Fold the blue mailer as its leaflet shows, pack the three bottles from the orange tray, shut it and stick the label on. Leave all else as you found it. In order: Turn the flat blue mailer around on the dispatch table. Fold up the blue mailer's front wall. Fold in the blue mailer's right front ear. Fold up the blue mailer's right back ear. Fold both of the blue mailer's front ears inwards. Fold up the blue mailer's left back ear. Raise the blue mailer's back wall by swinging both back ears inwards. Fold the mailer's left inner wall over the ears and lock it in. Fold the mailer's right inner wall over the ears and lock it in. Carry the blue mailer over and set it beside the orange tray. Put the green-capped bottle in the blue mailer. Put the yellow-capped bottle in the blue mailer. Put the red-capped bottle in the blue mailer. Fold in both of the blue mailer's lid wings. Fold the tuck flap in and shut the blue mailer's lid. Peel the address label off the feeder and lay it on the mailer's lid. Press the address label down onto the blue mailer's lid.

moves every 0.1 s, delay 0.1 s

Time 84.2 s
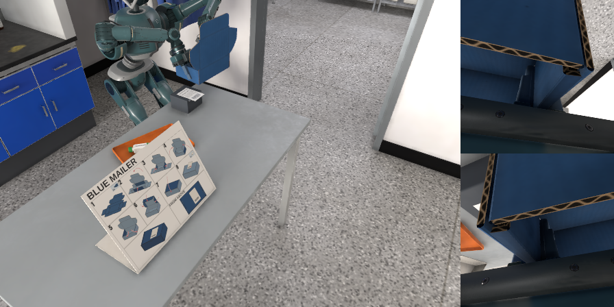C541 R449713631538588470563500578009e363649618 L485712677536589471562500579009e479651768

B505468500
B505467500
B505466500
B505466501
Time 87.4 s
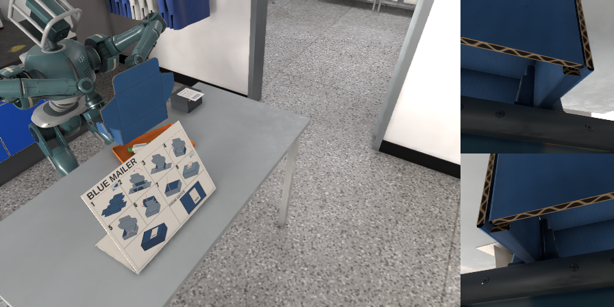C541 R382713513538588470562500578009e296649501 L418712560537589471561500579009e411651651

B506464500
B506464500
B505465500
B505466500
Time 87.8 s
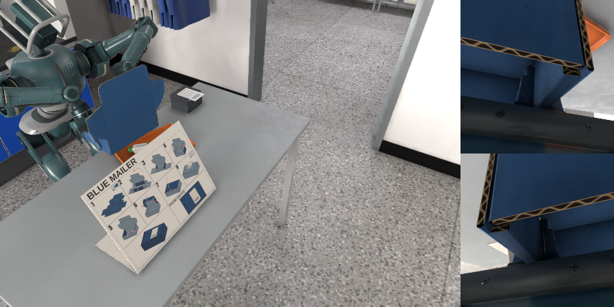C541 R374713499538588470562500578009e288649486 L410712546537589471561500579009e403651636

B505467500
B505467500
B504469500
B504470501
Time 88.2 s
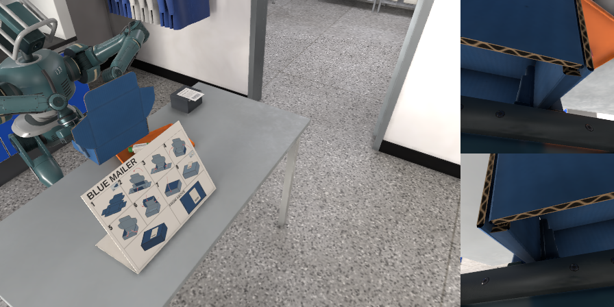C541 R367713486538588470562500578009e281649473 L402712533537589471561500579009e396651623

B504471501
B505471500
B505472500
B504473500
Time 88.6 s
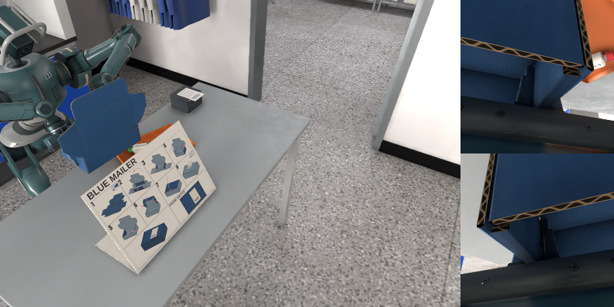C541 R361713475538588470562500578009e274649462 L396712522537589471561500579009e389651612

B503474500
B503476500
B503477500
B504478500
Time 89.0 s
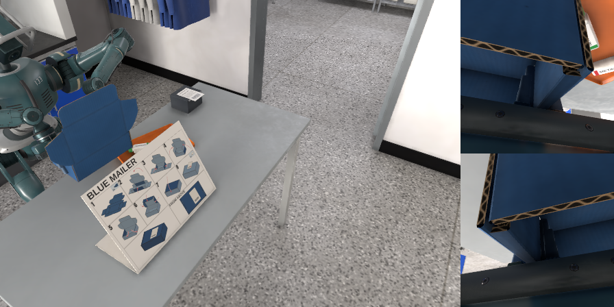C541 R355713465538588470562500578009e269649452 L390712512537589471561500579009e383651602

B503480500
B503481500
B503482500
B503483500
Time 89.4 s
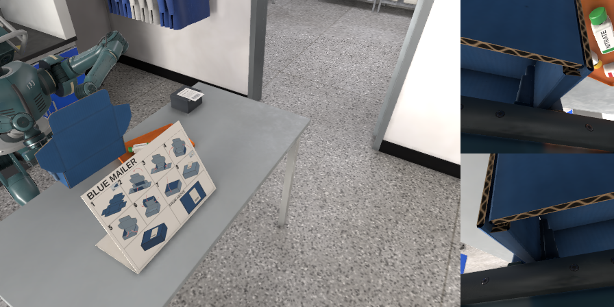C541 R351713457538588470562500578009e264649444 L386712504537589471561500579009e379651594

B502485500
B502486500
B502488500
B501489500
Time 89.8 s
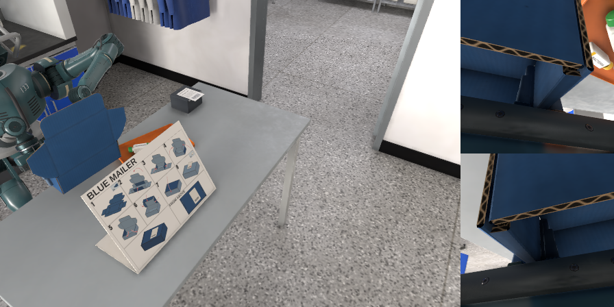C541 R348713451538588470562500578009e261649437 L383712498537589471561500579009e375651588

B501490501
B501492501
B501494500
B501495499
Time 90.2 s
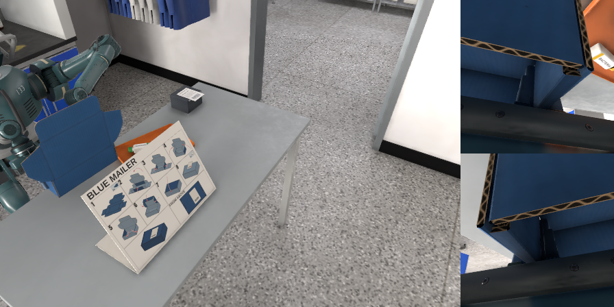C541 R346713448538588470562500578009e259649434 L381712495537589471561500579009e373651584

B501496500
B500497500
hold
hold
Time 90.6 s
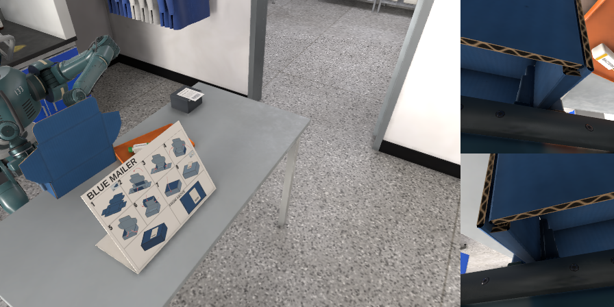C541 R345713446538588470562500578009e258649432 L380712494537589471561500579009e372651583

hold
hold
hold
R498516499 L499516499
R497532498 L497532497
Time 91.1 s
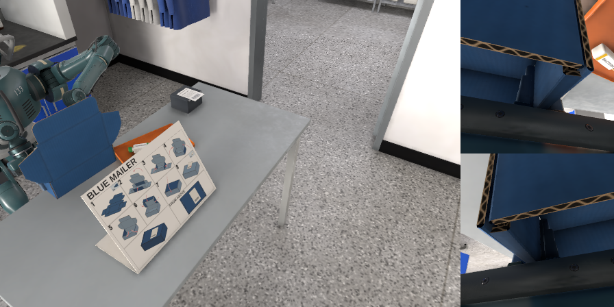C541 R345713447538588470562500578009e258649432 L380712494537589471561500579009e372651583

R497539496500501500500 L497539496
R497538497 L496539497
R497538497 L496539497
R497537497 L496537497e503512486
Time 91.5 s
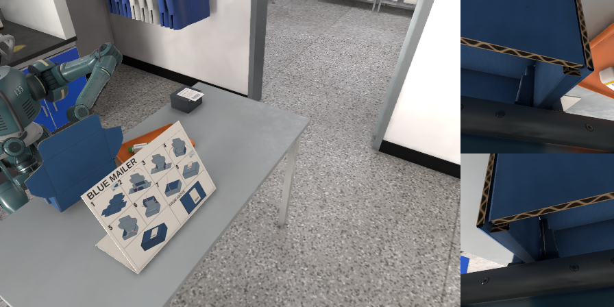C541 R343731445538588470562500578009e260656429 L379729492537589471561500579009e375657578

R498526498 L497526498
R499514500e504504500 L499514500
R500507501e504501501 L500508500
R500506500e503501501 L500507500
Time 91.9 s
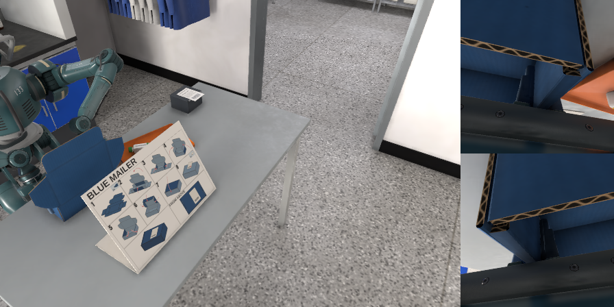C541 R342741445538587470562500578009e262661428 L378739491537588471561500579009e376661574

hold
hold
hold
R500502500501500501540 L500503500501499501540
R500499500501500501540 L500499500501499501540
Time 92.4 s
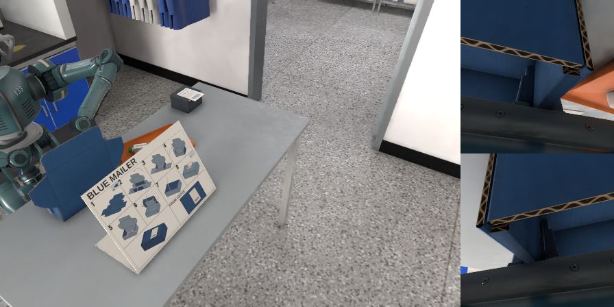C541 R342741445539587470562500578009e262661428 L378739491538588471561500579009e376661574

R500496500500500500537 L500496500500500501540
R499490500500501500500 L500489500
R495474503501503501500 L495474504500499500500
R492459505502505501500 L491459507500498500500
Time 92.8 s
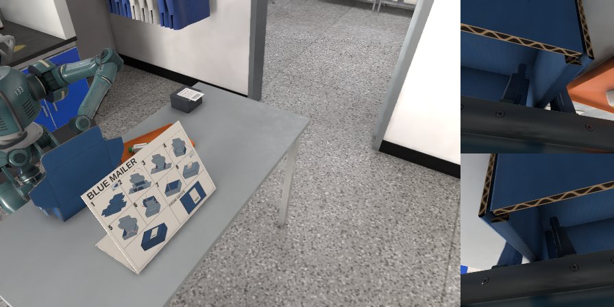C541 R342739445538587470563499578040e261660428 L378737491537588471561501579036e376660574

R490455505503507500500 L491456510500497501500
R491460502503509501500 L494461510501496503500
R493469498504511502500 L500473512501493505500
R494477496505514502500e495488505 L507486514501489506500
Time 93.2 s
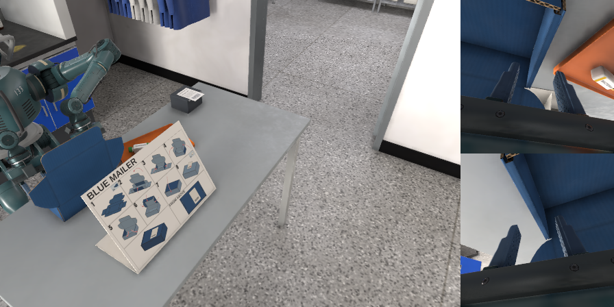C541 R339723446535589470569497572050e256652430 L375721495537589472558501581049e373653581

R494481493506516501500e496490504 L512494515502486507500
R494483492506516501500 L514499516502485508503
R494484491506517502500 L514501517502485509500
R494483492506517502500 L515502517502485509500e501502508
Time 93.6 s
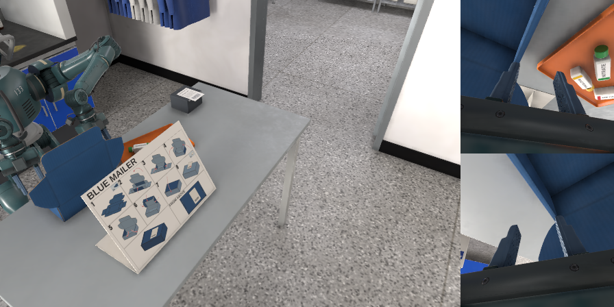C541 R336712444526592471585493553050e254648431 L379715502531593482540505591052e373652585

R494483493506516502500 L515501517502485508500
R494483492506517501500 L515500517502484508500
R495484492505517501500 L514501517502485509500
R495483492506517502500 L514501516502485509500
